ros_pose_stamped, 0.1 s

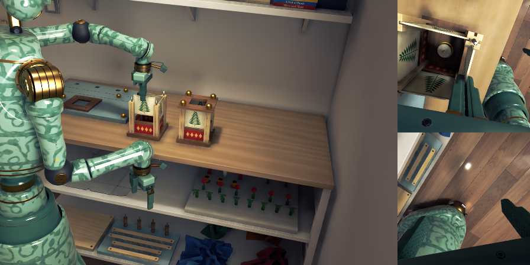R 371 -297 681, 0 0 -100, 0 -100 0, 110. L 531 -35 970, 0 -1 -100, -75 -66 0, 1. Base. Camera -242 -1365 1625, 56 68 -47, 79 -61 6
right_pose: {position: {x: 0.3705, y: -0.2969, z: 0.6806}, orientation: {x: -1.000, y: 0.000, z: 0.000, w: 0.000}}
right_gripper: {position: 0.1100}
left_pose: {position: {x: 0.5312, y: -0.0349, z: 0.9700}, orientation: {x: 0.911, y: -0.413, z: 0.003, w: 0.003}}
left_gripper: {position: 0.0012}
base: {forward: 0.0000, left: 0.0000, turn_left: 0.000}

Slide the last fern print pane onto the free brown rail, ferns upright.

right_pose: {position: {x: 0.3706, y: -0.2968, z: 0.6805}, orientation: {x: -1.000, y: 0.000, z: 0.000, w: 0.000}}
left_pose: {position: {x: 0.5308, y: -0.0355, z: 0.9462}, orientation: {x: 0.910, y: -0.414, z: 0.004, w: 0.003}}
left_gripper: {position: 0.0000}
